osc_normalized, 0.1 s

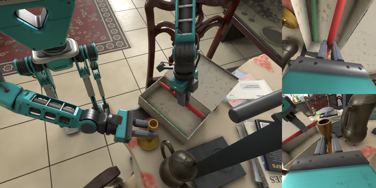R 562 273 110, 40 90 -20, 91 -40 0, 21. L 492 434 107, 28 13 -95, -41 91 0, 18. Camera 724 136 662, -47 24 -85, 36 93 6

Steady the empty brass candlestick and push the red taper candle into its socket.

[0.000, 0.000, 0.000, 0.000, 0.000, 0.000, 0.99, 0.012, -0.020, 0.038, -0.045, -0.037, 0.068, 1.00]
